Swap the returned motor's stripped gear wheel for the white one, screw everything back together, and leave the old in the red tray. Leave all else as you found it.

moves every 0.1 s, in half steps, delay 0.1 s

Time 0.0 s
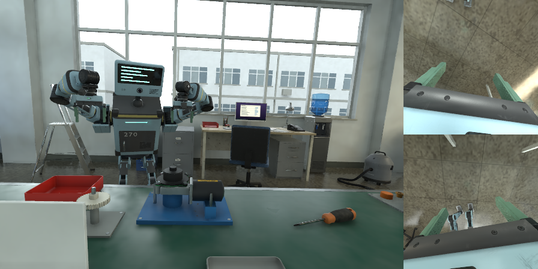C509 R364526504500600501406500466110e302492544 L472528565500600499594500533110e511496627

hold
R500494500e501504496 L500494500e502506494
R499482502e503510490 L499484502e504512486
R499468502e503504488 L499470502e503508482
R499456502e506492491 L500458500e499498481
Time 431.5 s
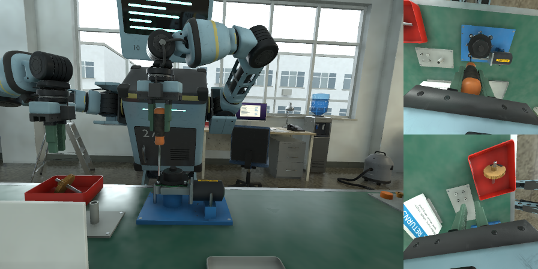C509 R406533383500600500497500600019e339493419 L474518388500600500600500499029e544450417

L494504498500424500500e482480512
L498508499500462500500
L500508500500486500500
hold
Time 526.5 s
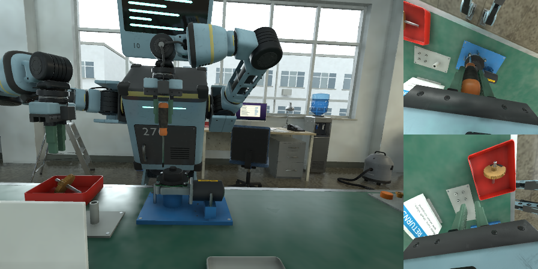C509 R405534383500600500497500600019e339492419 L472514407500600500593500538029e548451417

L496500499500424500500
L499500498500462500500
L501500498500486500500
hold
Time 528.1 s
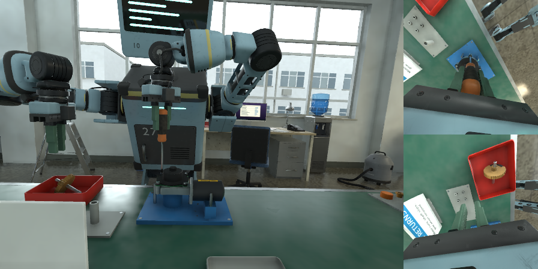C509 R405534383500600500497500600019e339492420 L471519407499600499572501569029e548455414

hold
L503502503501544498500
L505502503501588498500
L508502502502604499500e507536481
L508502500502606499500e508530486
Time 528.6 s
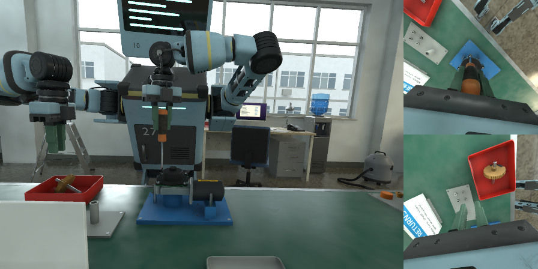C509 R405534384500600500497500600019e339492420 L472519408499600499590501543029e549458412

L509502498501606498500e506532485
L509502498501606498500e504534485
L507502496501606498500e500536484
L508502494501606498500
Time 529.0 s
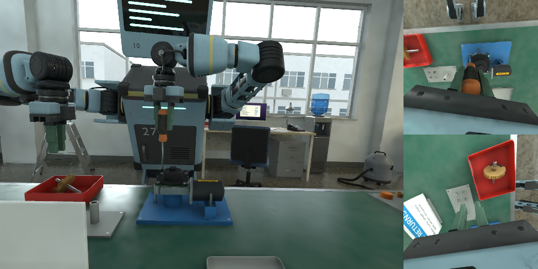C509 R405534384500600500497500600019e339492420 L473519407499600500590501456029e551467408

L506502493501604498500e497530487
L504502493501604498500e497526489
L502502492499606498500e493528488
L502502492499606498500e490524489
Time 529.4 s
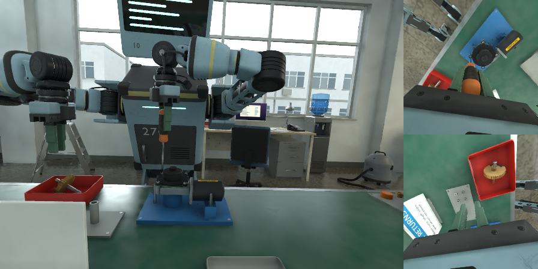C509 R405533384500600500497500600019e339492420 L474519406499600500541501409029e552473406

L500502492499606498500e492524490
L498502491499606498500e489526489
L498502493501606498500e486522490
L496502493500606500500e489516493
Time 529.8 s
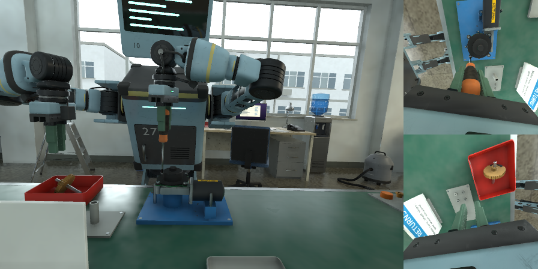C509 R405534384500600500497500600019e339492420 L474519404500600501455500411029e549480403

L495502495498606499500e496498499
L493502496498602499500e496496499
L495502497498578499500e494492500
L497502497498552501500e501486504
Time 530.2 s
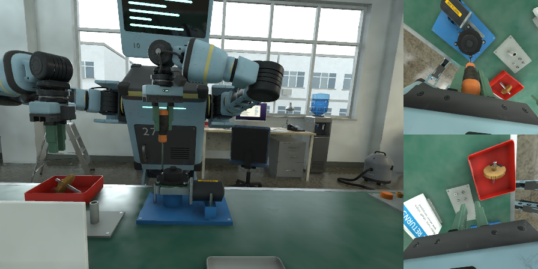C509 R406533384500600500497500600019e339492420 L473519404500600501409500458029e548480402

L502500501500480500500e504506499
hold
L500500500500484500500
R500500500
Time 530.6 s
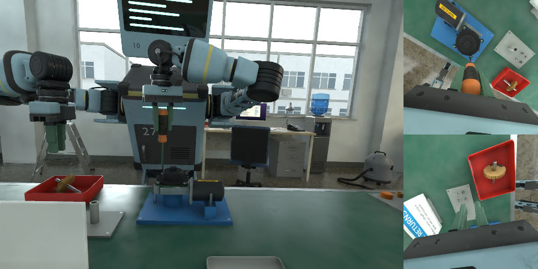C509 R405533383500600500497500600019e339492420 L473519403500600500408500460029e548480402

hold
L500500500500504500500e503492503
L498500499502514501500e502478507
L498496499502516501500
